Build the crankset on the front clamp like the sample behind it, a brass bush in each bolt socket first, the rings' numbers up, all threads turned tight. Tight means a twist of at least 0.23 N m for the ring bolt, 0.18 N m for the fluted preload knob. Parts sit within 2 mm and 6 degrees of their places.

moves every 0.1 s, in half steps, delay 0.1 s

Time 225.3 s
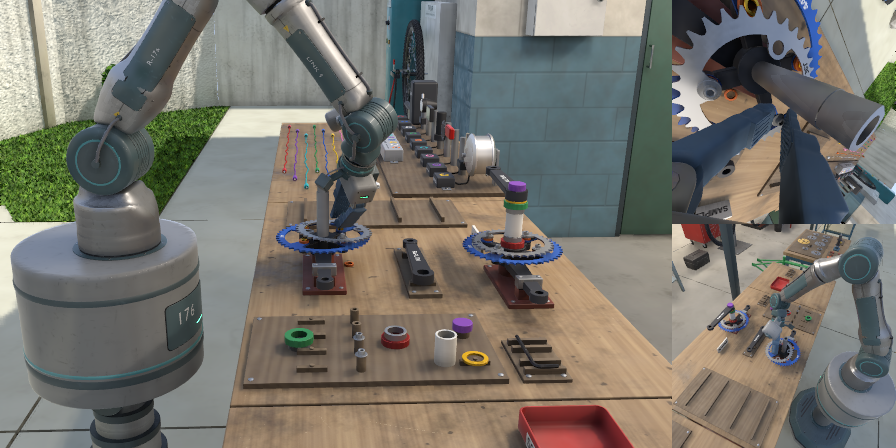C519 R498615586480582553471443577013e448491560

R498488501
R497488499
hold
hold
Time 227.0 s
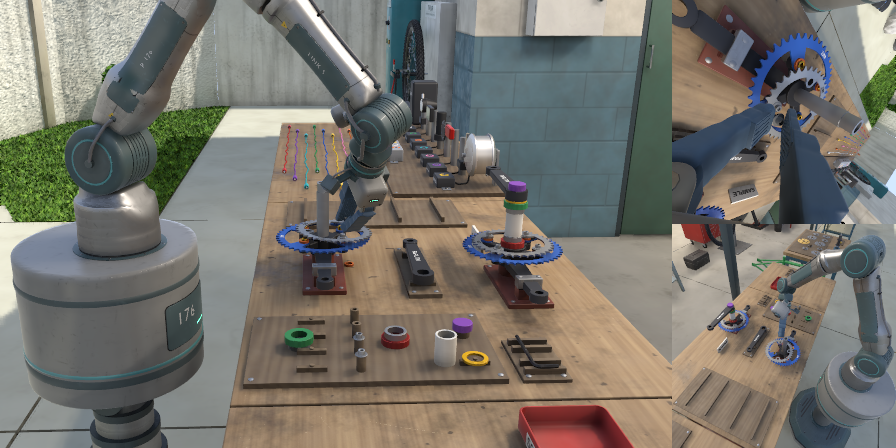C519 R501609560479581555471441575013e448492547

R509528381501498502500
R510526383
R511526387
R510524394500500500500
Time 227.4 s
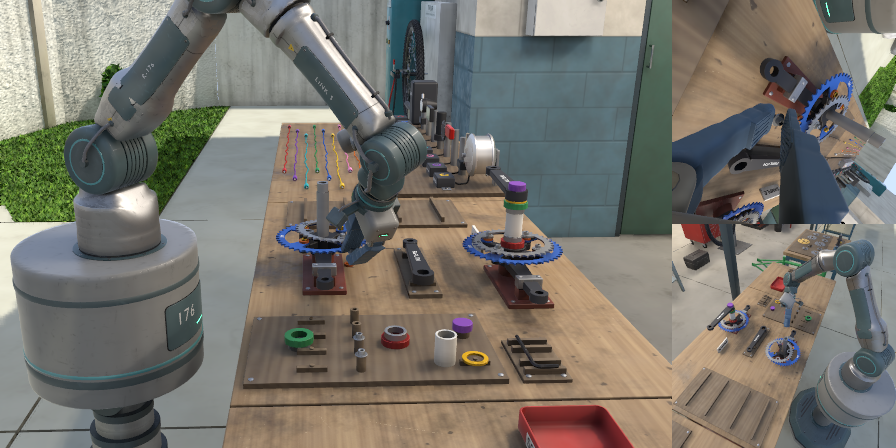C519 R503615535478580556471440574013e454501533

R508520410
R507516428500498500500
R504510453
R503506471
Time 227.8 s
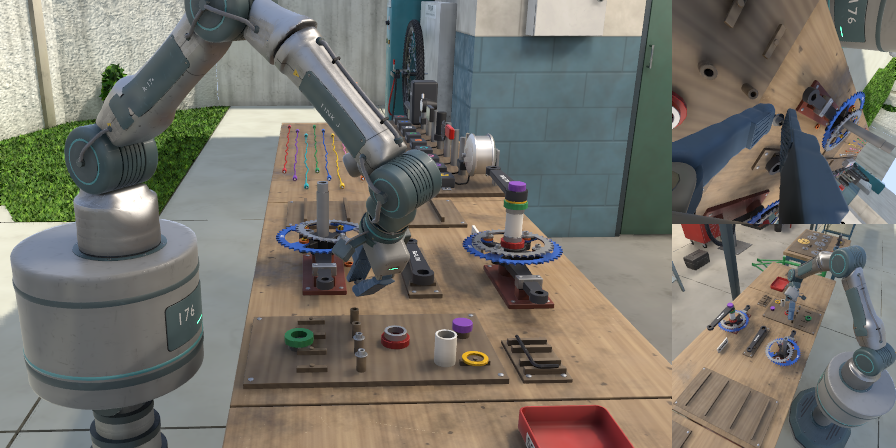C519 R505620515477579557471439573013e457510522

R499500487
R499498498
R499498503
hold
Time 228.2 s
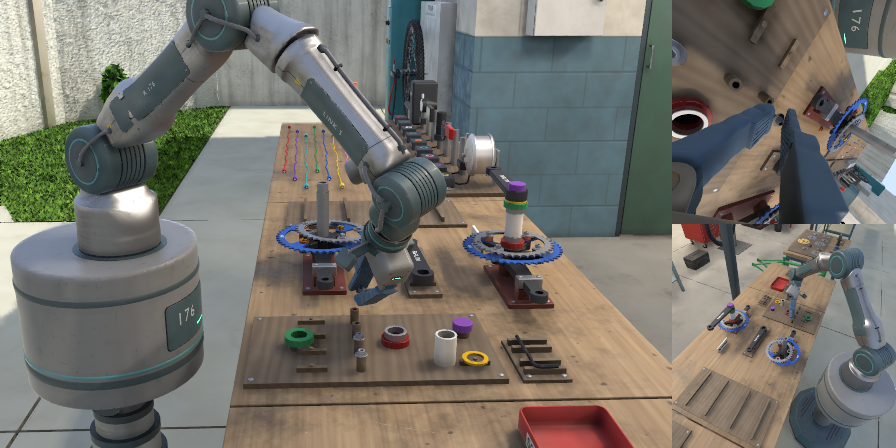C519 R505621511477579557470439573013e458513519

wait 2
R500498504
hold
R500496504
hold
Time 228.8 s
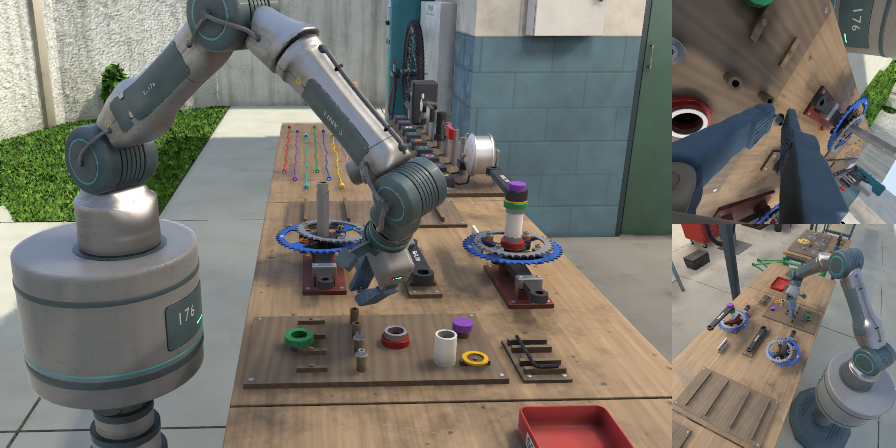C519 R506621511477579557470439573013e458513519

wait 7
R497498503
R494500502
R492500501
R490500498
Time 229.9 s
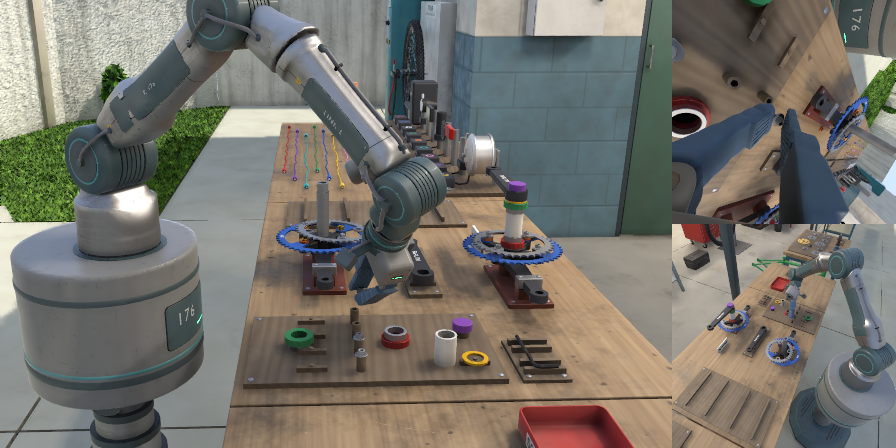C519 R505621511477579557470439573013e458512520

R490500498
R488500498
R491502499
R494502500
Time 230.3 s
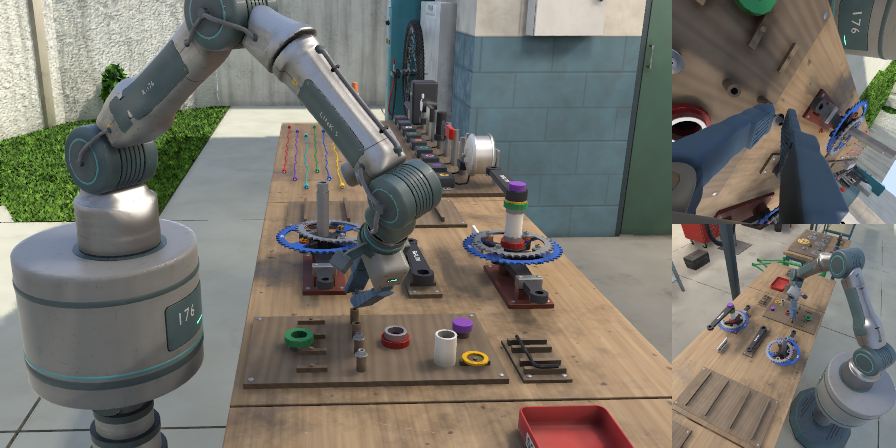C519 R503622510477579557470439573013e457512519

R494502500
R496502502
R499502503
R499502503
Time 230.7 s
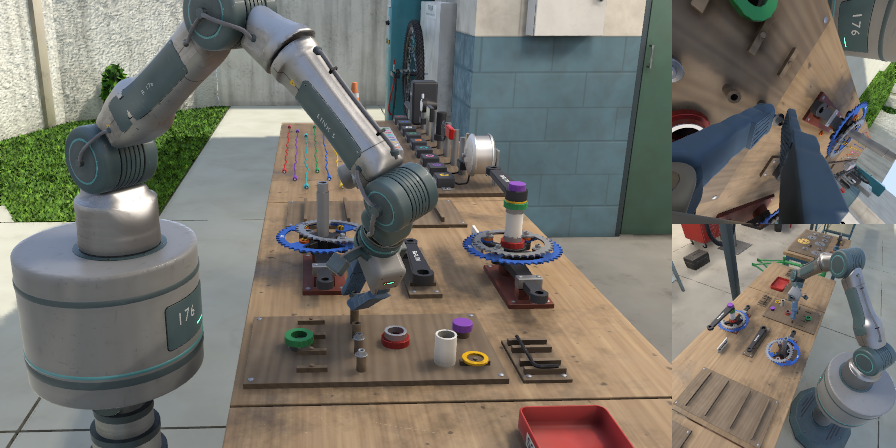C519 R503623510477579557470439573013e457512519

R499502503
R498504501
R499506503
R499506503
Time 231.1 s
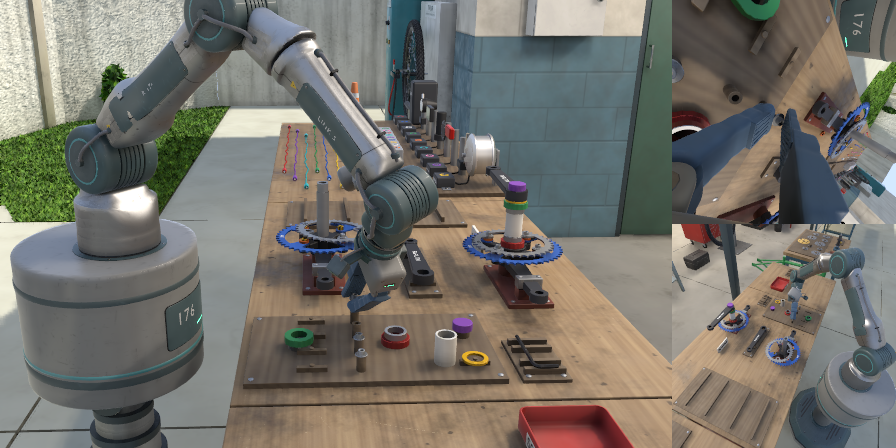C519 R503624510477579557470439573013e457513518

R497508503
R497508503
R499508503
R499506503
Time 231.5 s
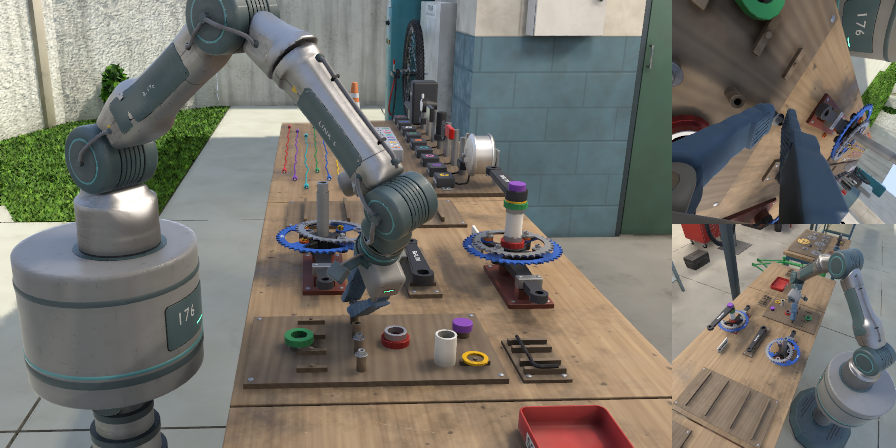C519 R503626510477579557470439573013e458514518

R499504503
hold
R498500501
R498498501
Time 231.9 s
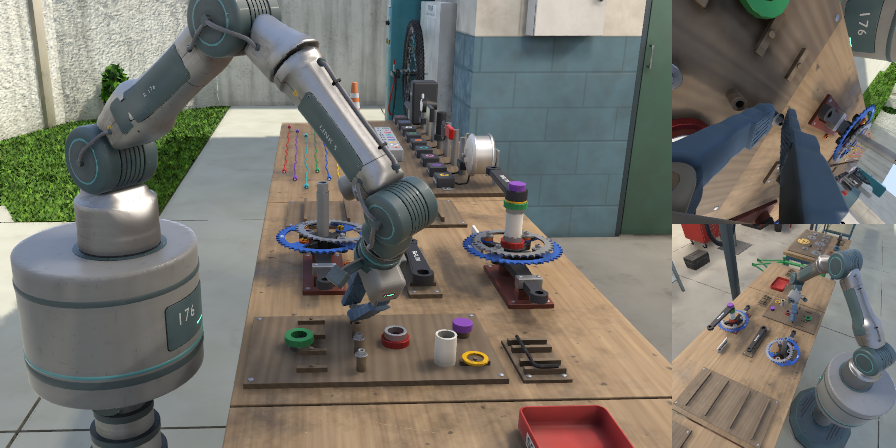C519 R503627510477579557470439573013e459515518

hold
R499494503
R499488503
R499486503500500500510
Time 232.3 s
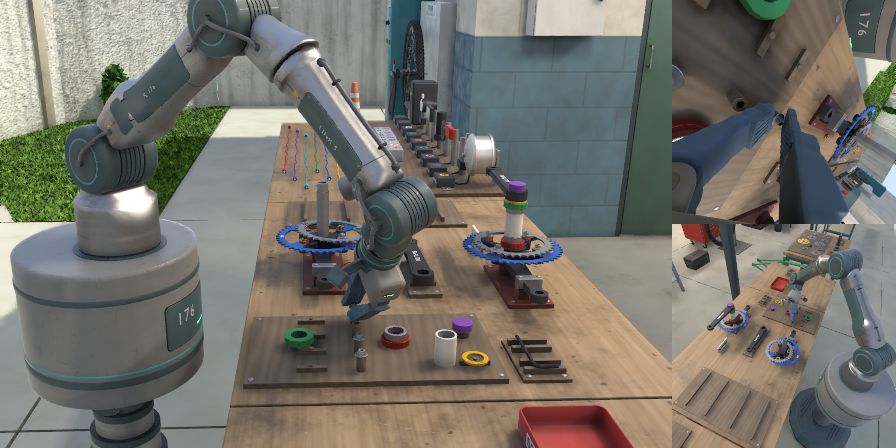C519 R503627510477579557470439573013e458515518

R499488503500500500504
hold
R497494503
R498486505
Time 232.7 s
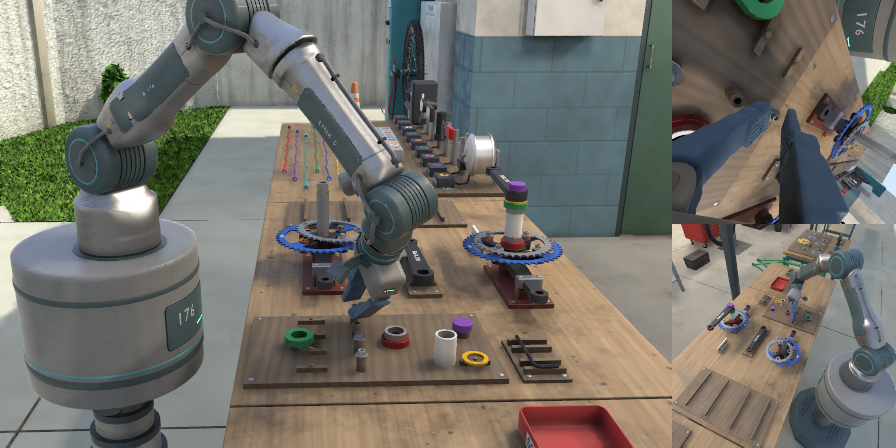C519 R503625510477579557470439573017e458514518

R497466503
R497458503
R499466503
R500480511498508501526
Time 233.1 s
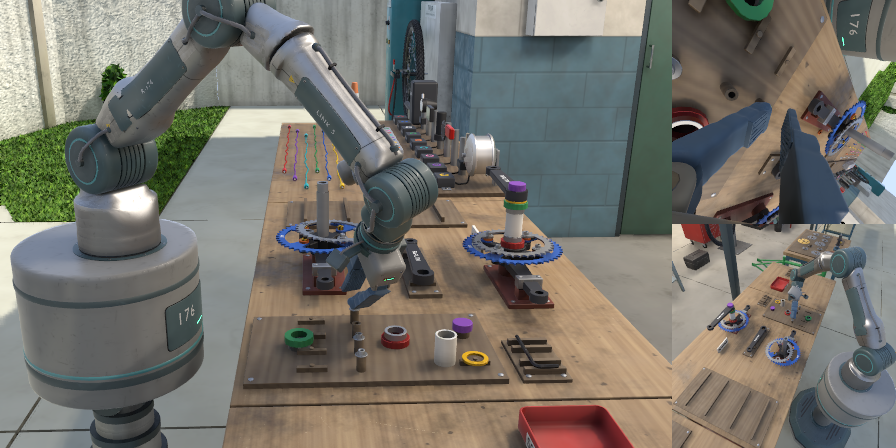C519 R502621510477579557470439573017e456511519

R507488527495522498500
R513488553488542496500
R519486581481564497500
R523484597476578499500
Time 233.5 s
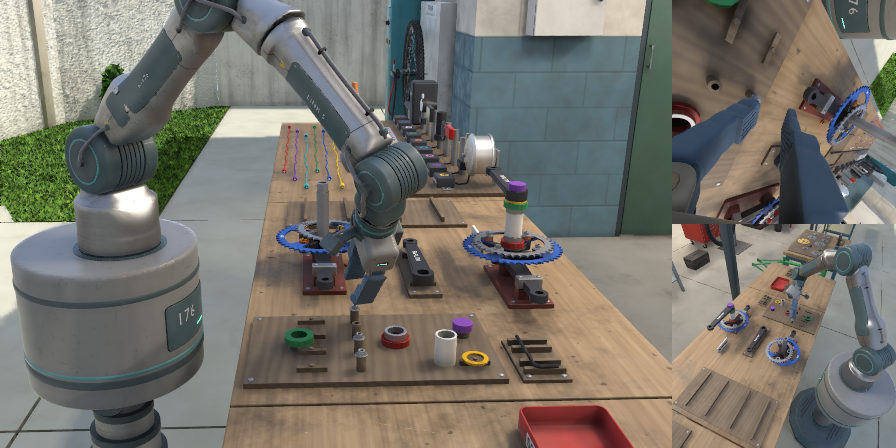C519 R504617516487582556482443580043e452504524

R523484603475584502500
R523484601476586504500
R521484597477584507500
R519484592480580510500
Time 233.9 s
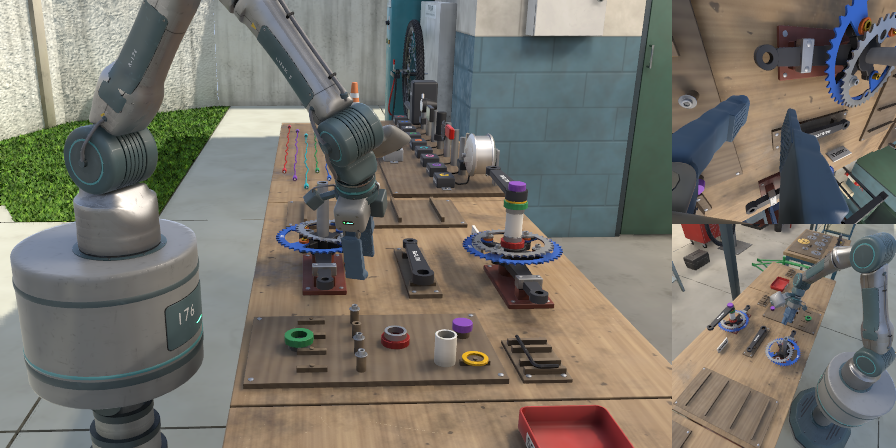C519 R509615534511590542527457586043e440489542

R517486582483570511500
R513488573488564512500
R511488569490560513500
R510486570493560514500
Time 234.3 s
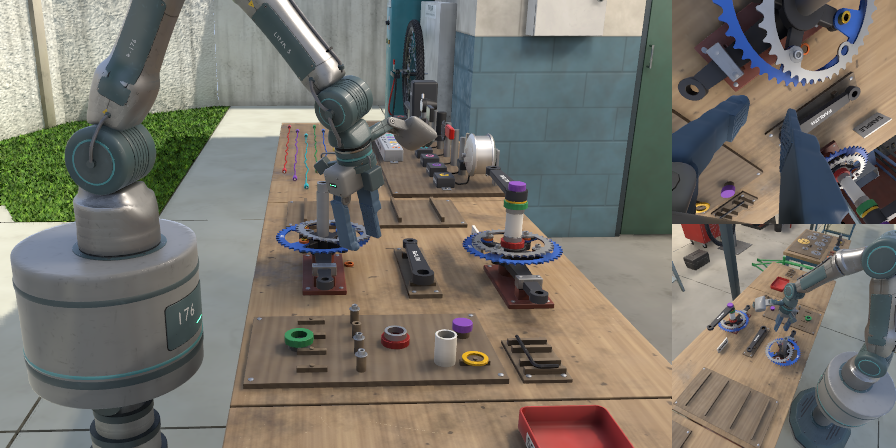C519 R513613553520597516576474560043e434483557

R508486570493562514500
R507490569494560516500
R507494564495554515500
R504504546498540512500
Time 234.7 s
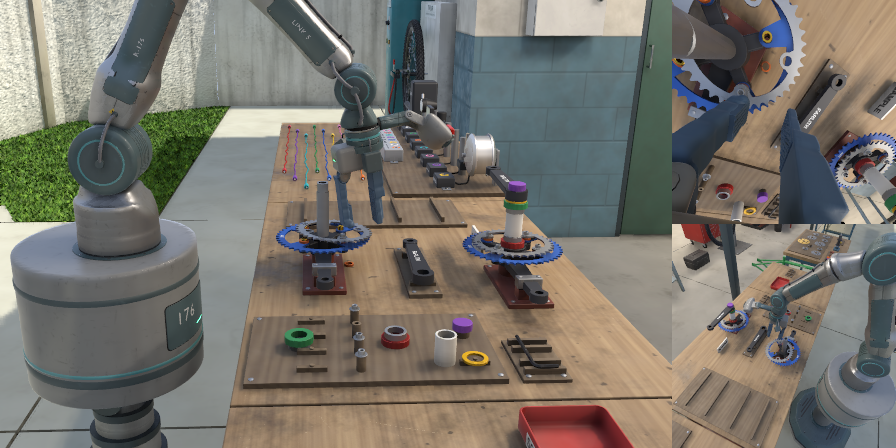C519 R516610568513599503596487523043e435483566

R499516524500522506500
R499516507503508501500
R498506501502502499500
hold
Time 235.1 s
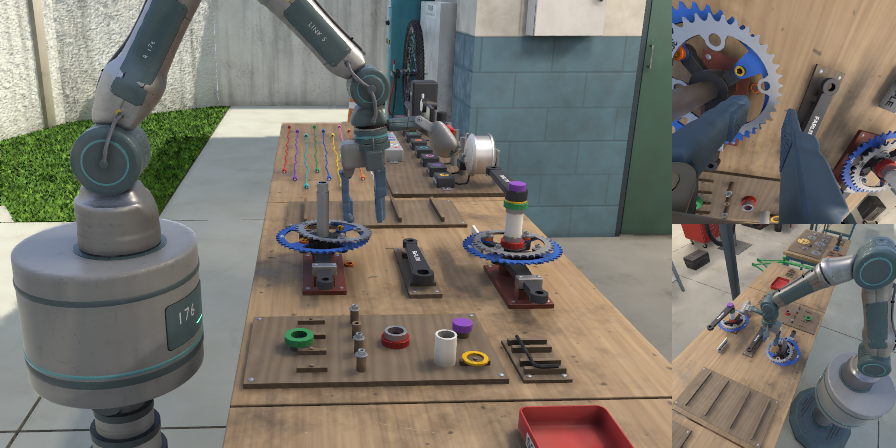C519 R517613575508600500600492504043e440486570

hold
R497498499
hold
hold
R496498495
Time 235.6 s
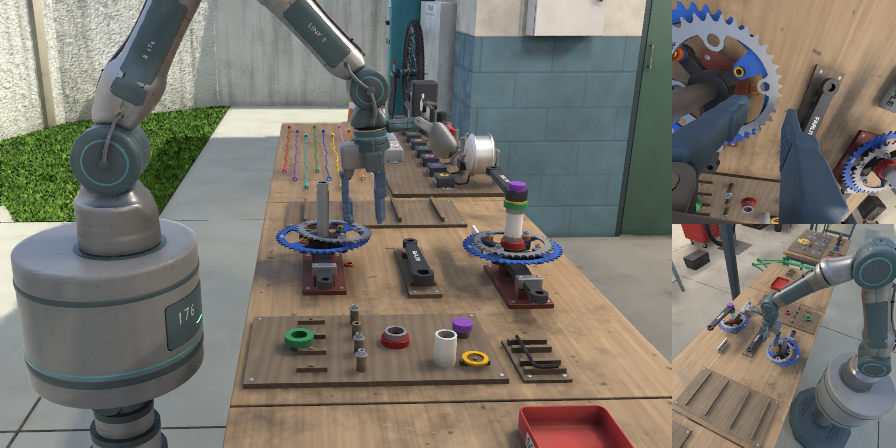C519 R517613575508600500600492503043e440486570

hold
hold
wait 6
R499506498
R499514498
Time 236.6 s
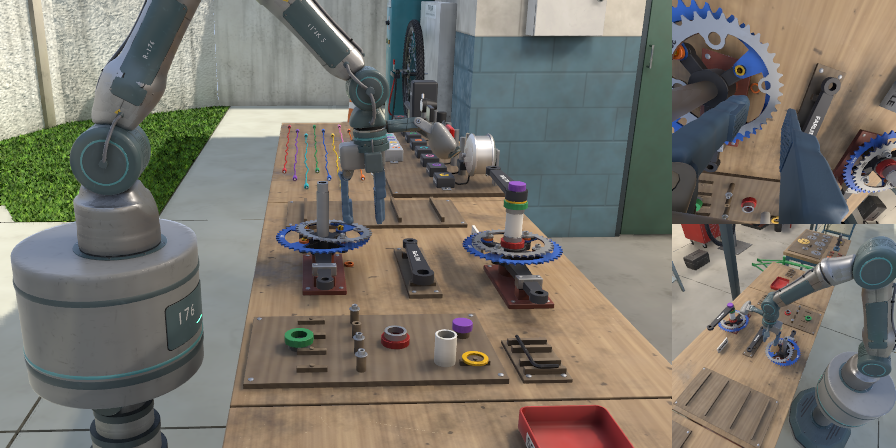C519 R517613574508600500600492503043e439486569

R499524498
R497528499499500498500
R499534498500500500500
R500536500501500502500
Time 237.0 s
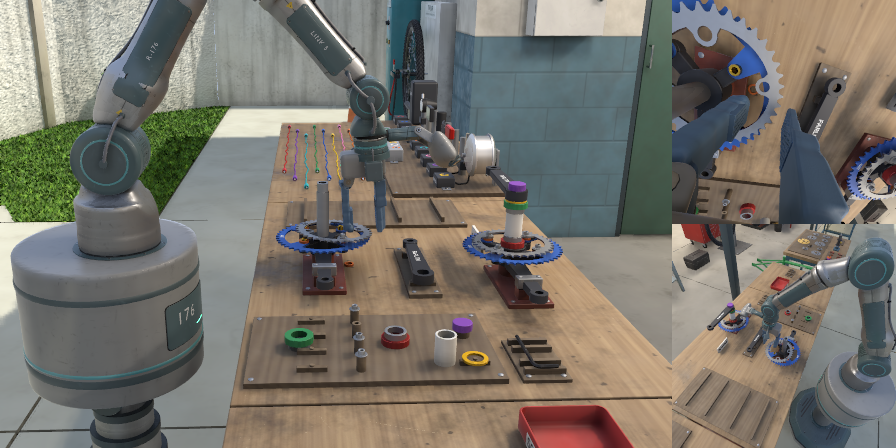C519 R517618574508600500600492503043e443487570

R502538499500500504500
R500540500500500504500
R501538502500500504500
R498536501
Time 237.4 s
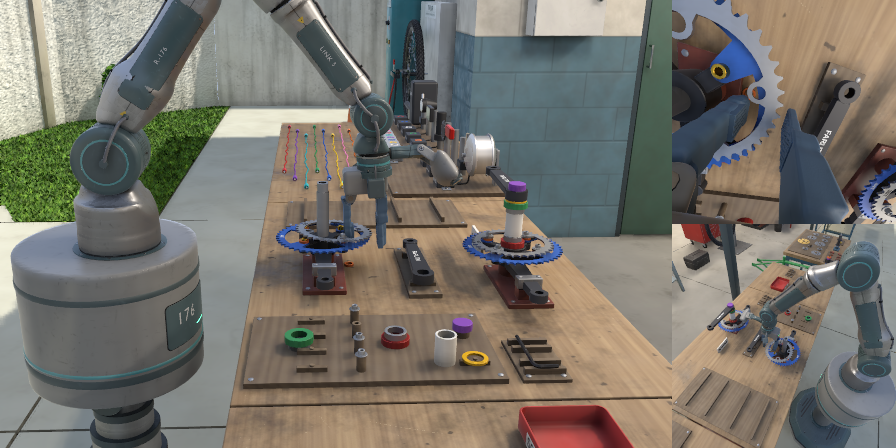C519 R517627574505600500600495503043e449491570

R496528502
R496522500
R497510499
hold
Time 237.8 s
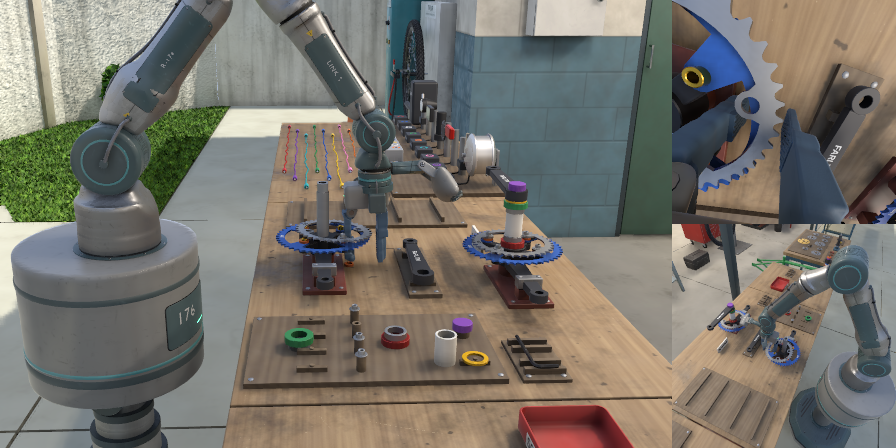C519 R517634575504600500600496503043e454495571

hold
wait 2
R497500499
R497502499
R497504499
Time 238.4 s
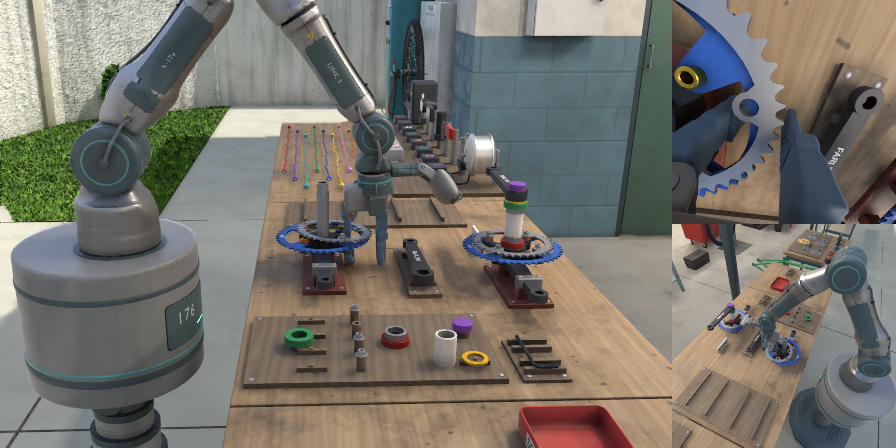C519 R517634575504600500600496503043e455495570

R497504499
hold
R497500499
R497500499
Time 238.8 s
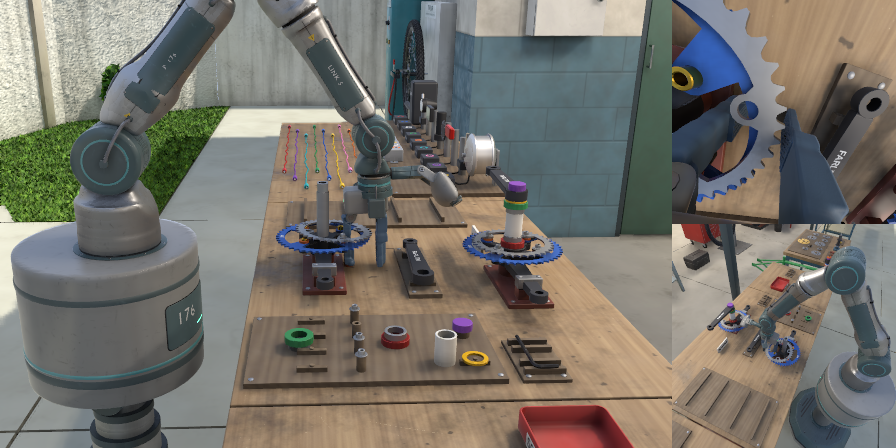C519 R517635575504600500600496503043e455495571

R497502499
R497498499
hold
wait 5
R500498500501500497500
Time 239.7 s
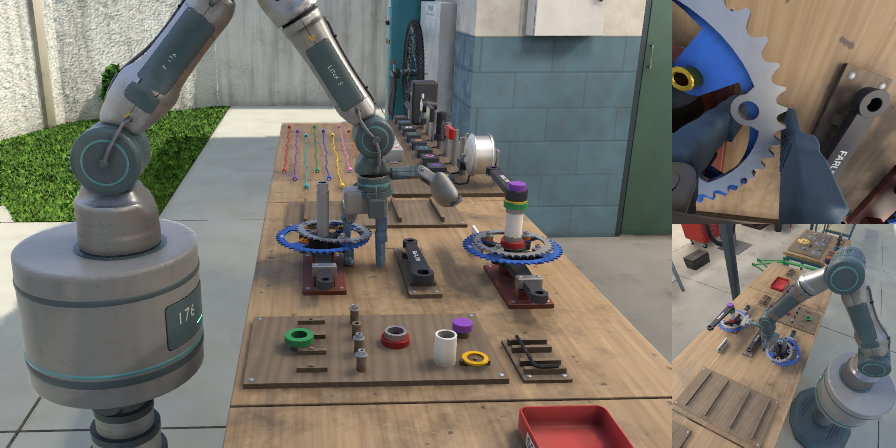C519 R517635575504600500600496503043e455495571

R502498499500500496500
R504496498500500494500
R506496498501500491500
R508494499502500488500
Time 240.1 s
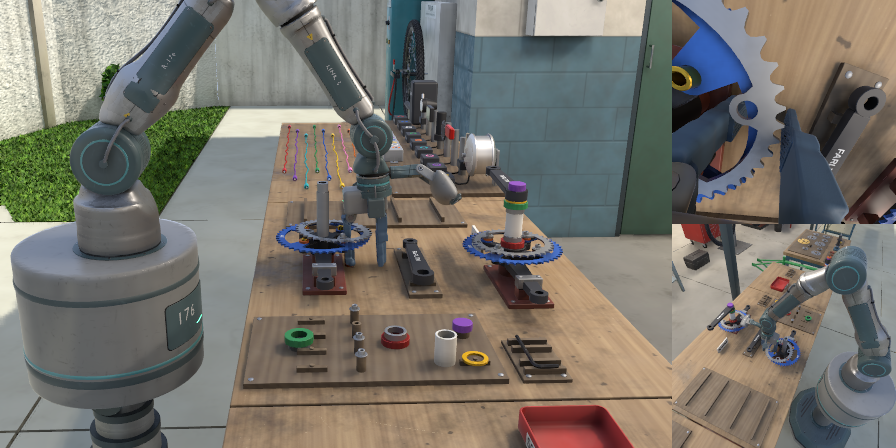C519 R518635575507600500600493503043e455495571

R510492498501500487500
R512492497500500485500
R510492498500500485500
R508492499500500485500
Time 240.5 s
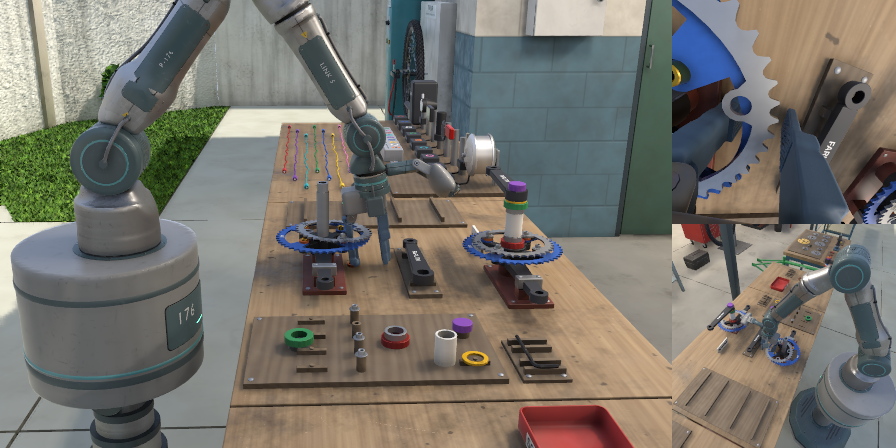C519 R520634574516599500599484503044e453494570

R511492500500500485500
R511492500500500485500
R506492500502500488500
R504492498501500491500
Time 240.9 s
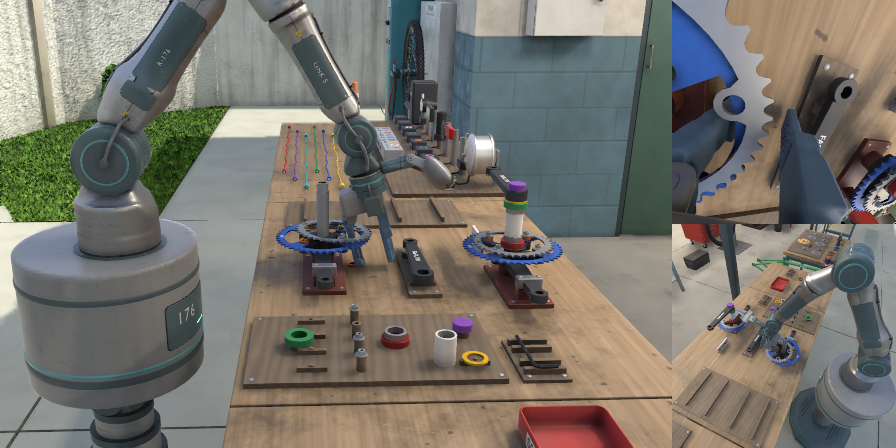C519 R523633574526596501596474503043e451492570

R502494499
R498492501
R496492500501500502500
R493492499500500506500
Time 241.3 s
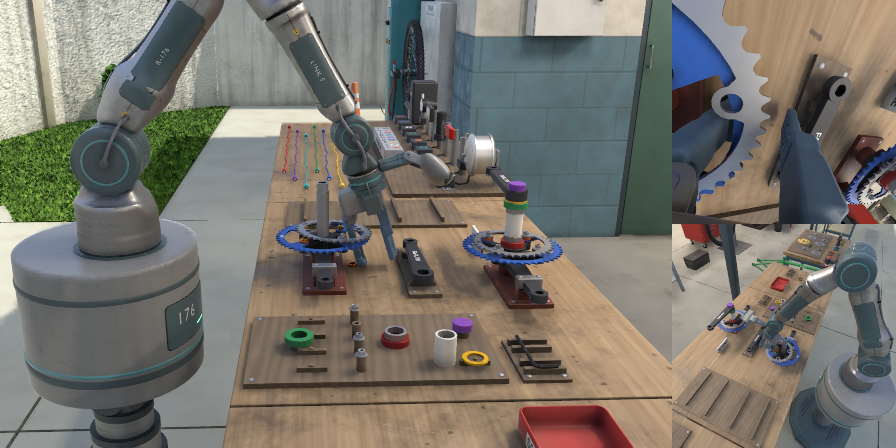C519 R523632574529596501596471503043e450492570

R487500499500500515500
R478506500498500522500
R478510498499500524500
R480508500500500520500
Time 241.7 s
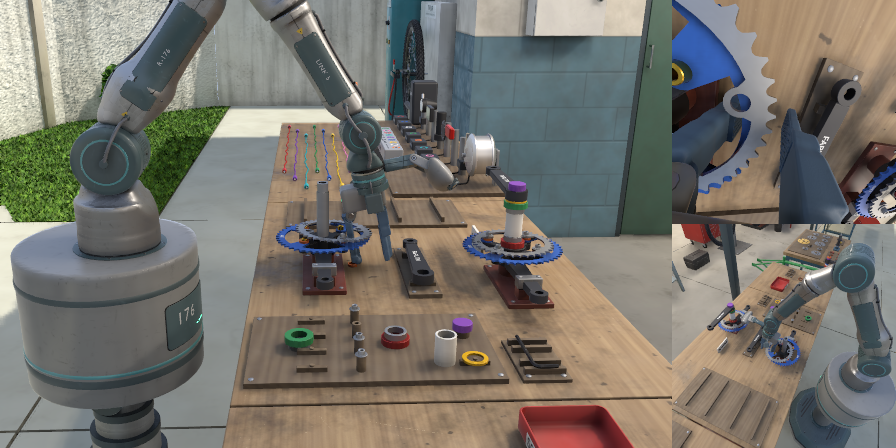C519 R520633575517599500598483503043e451492570

R487508499499500513500
R492510501
R496508500
R497504499
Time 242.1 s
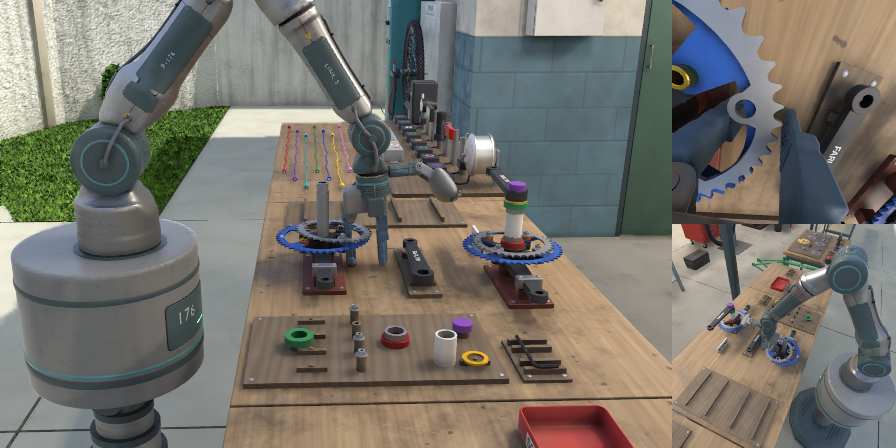C519 R518635575509600500600491503043e454494570

R497504499
hold
hold
R497496499
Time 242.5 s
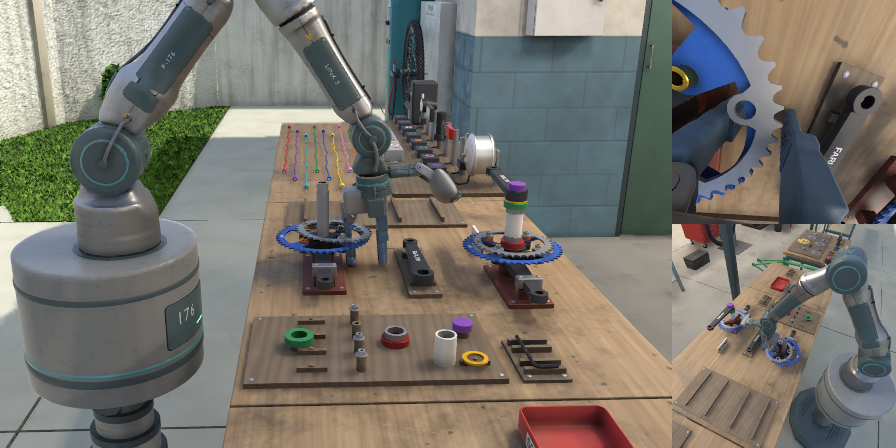C519 R518635575508600500600492503043e454495571

R497488499500500500500
R497472497501500502500
R495458498501500502500
R493452499
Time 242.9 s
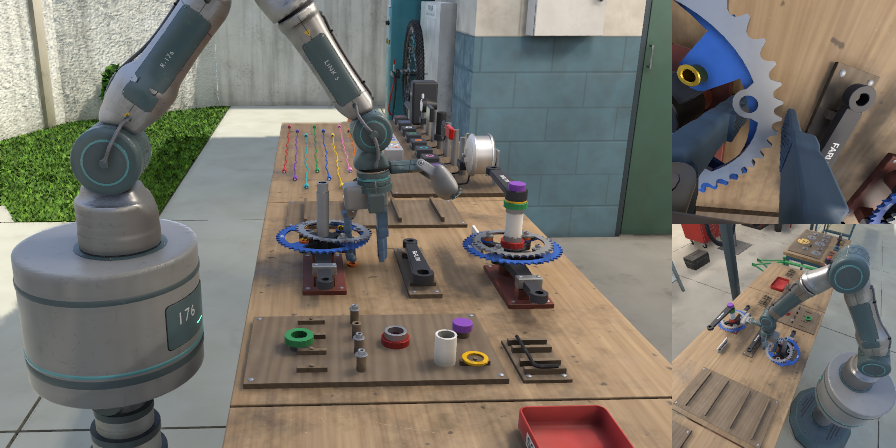C519 R518632574507600500600493503043e453494570

R493450499
R495452498499500498500
R495454498
R496466500501500497500
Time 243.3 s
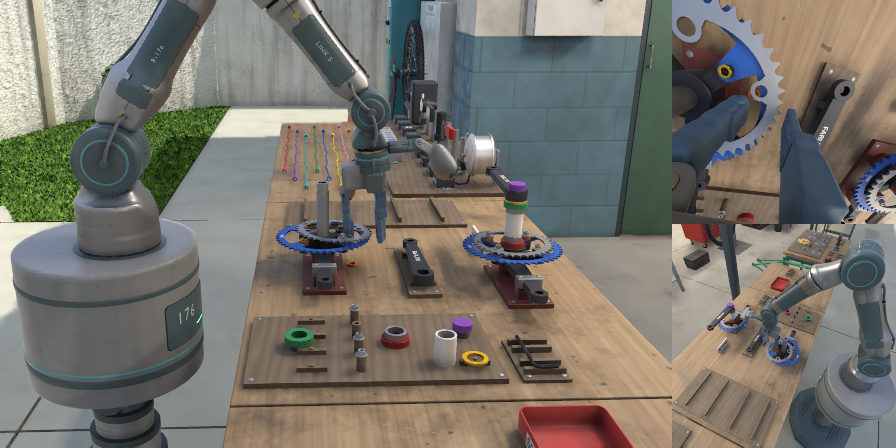C519 R517623574507600500600493503043e446489570

R497478499501500497500
R497488499
R497494499
hold
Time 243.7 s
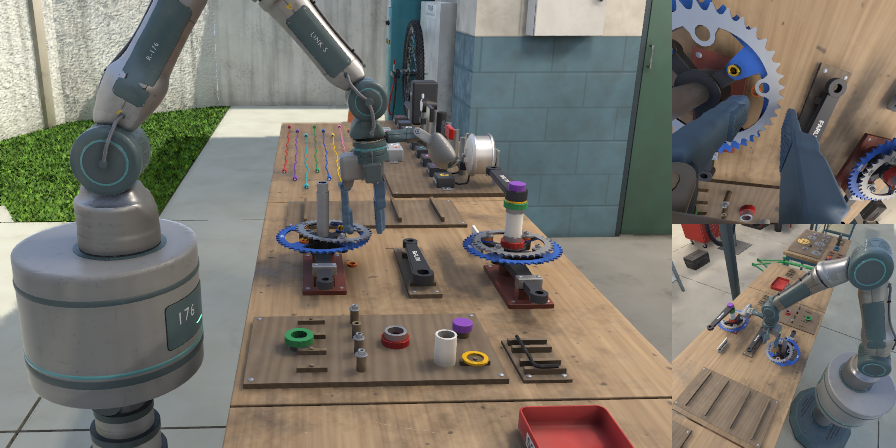C519 R517618574509600500600491503043e442487569

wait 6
R499504498498500501500
R499512498496498500500
R502524499492498501500
R503532501490498502500
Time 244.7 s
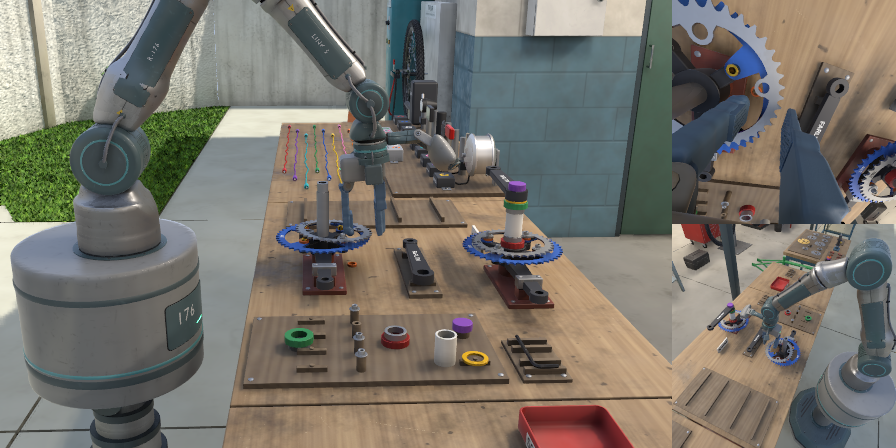C519 R517619574508600499600492504043e444488570

R504538498490496502500
R503538497489496500500
R502536495487496499500
R501534493485494500500
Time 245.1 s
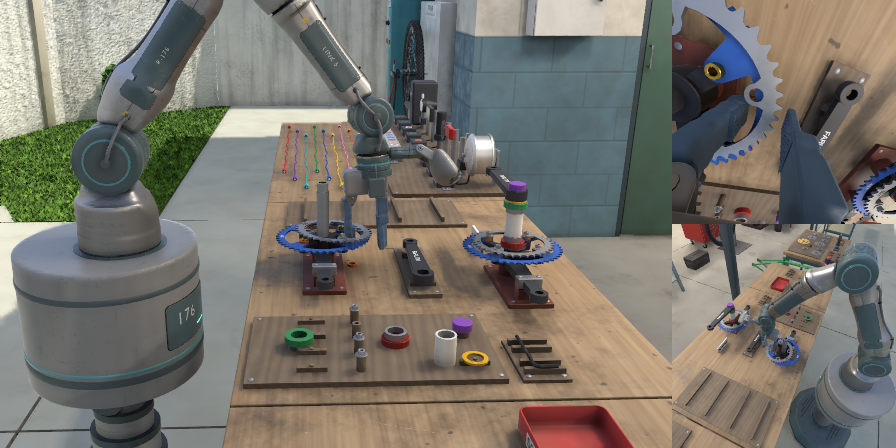C519 R518627574507599492600494507043e450492572

R501526493488494503500
R500518494493496503500
R498508496
R497504497
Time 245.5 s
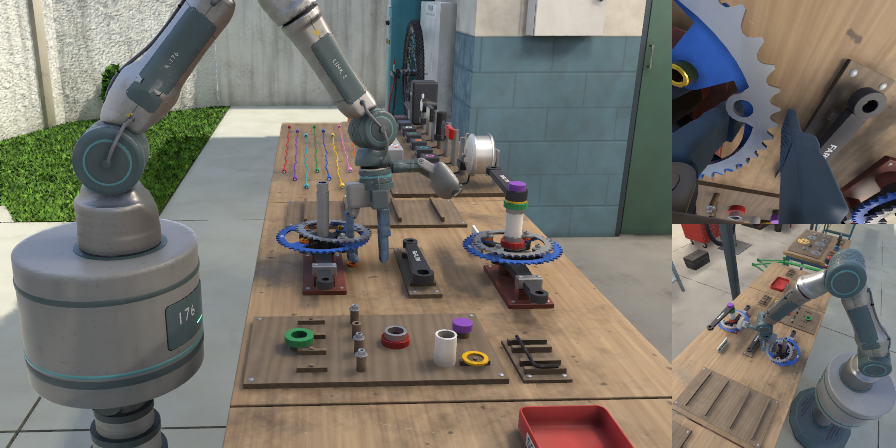C519 R519634573506598484599496511043e455496575

R497502497
R497502497
R497500499
hold
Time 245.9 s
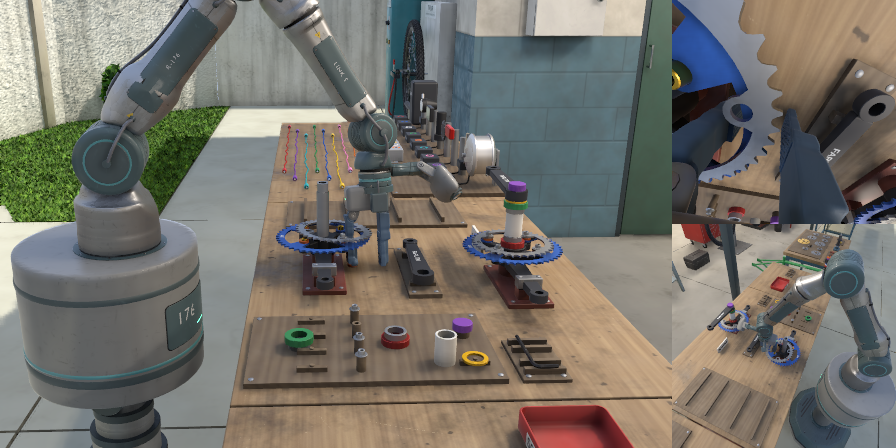C519 R519635573506598483599496511043e456496575

hold
R499498498499500498500
R499498498500502496500
R501498497502504495500
R505496496501506493500
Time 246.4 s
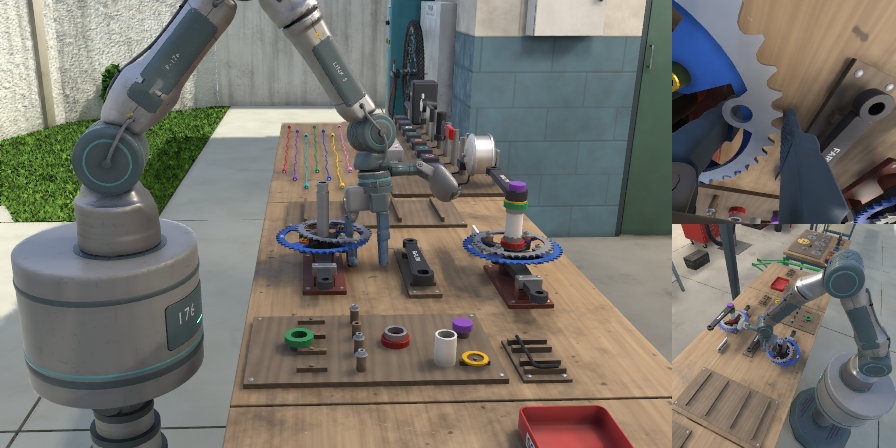C519 R519635573507598483599495511044e456496575

R508494494500506489500
R507492495500506485500
R507490497500502480500
R508490499502498478500
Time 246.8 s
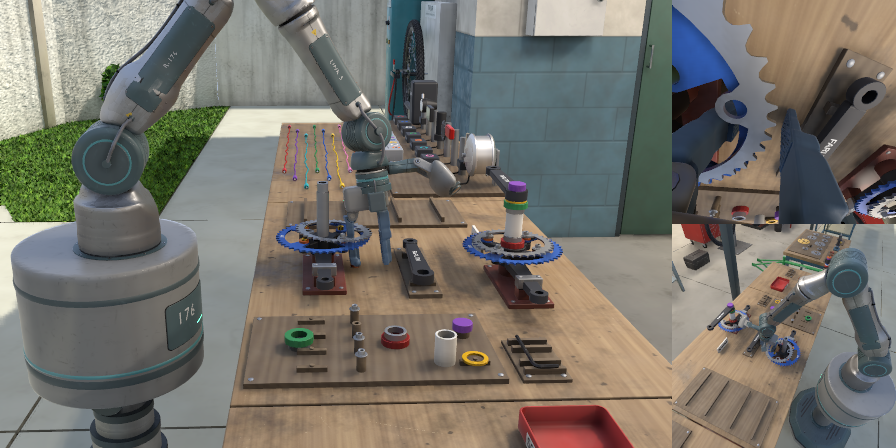C519 R520634572515598483599486506044e454495575

R508490499500500480500
R506492498501502482500
R506492498500502485500
R504494498500502489500
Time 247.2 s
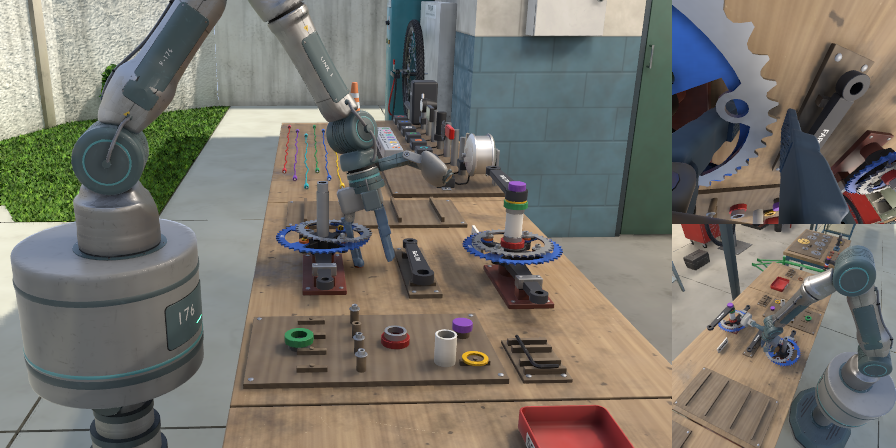C519 R522632572528595484596473506044e451492575

R502496499500502494500
hold
hold
hold
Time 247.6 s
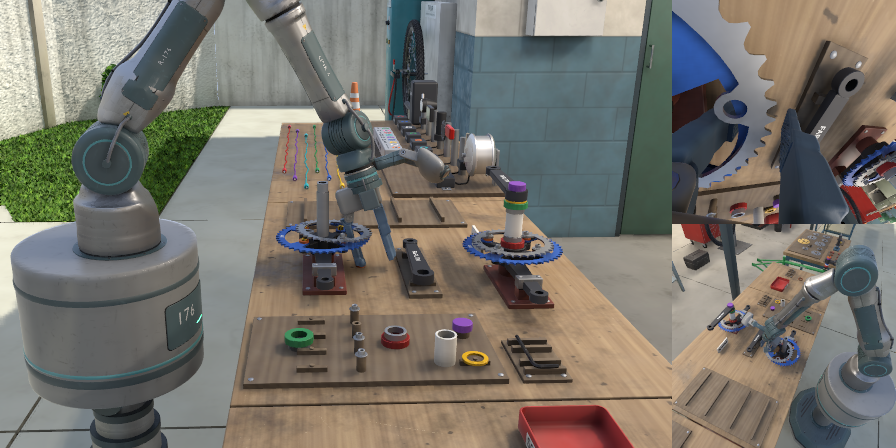C519 R523632572531594483595470505043e450492575

hold
R497498499502500499500
R497496499506502500500
R494496502512502502500
R493498505515502505500
R493500505514500507500
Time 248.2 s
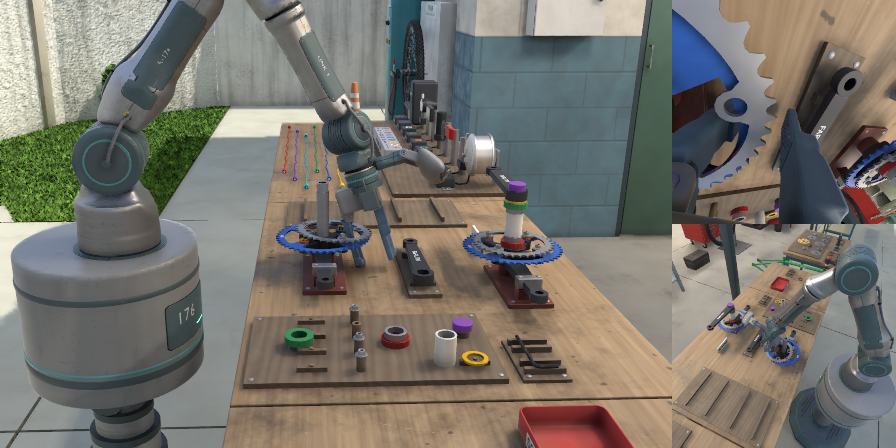C519 R523632572530594486595470504043e449491574

R492502506511496511500
R490504506509494516500
R489506509508494518500
R488506507507496517500
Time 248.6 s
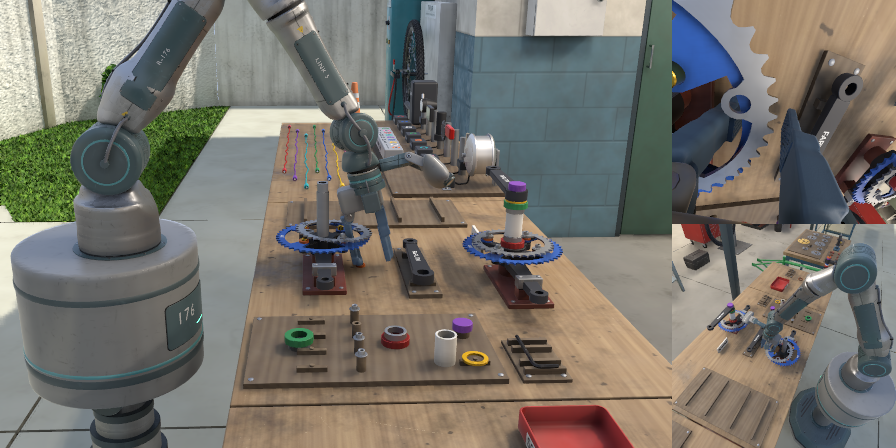C519 R521632573523597495597478503043e450492571

R484506504507498517500
R486504502504500516500
R489504500502500510500
R492504501500500506500
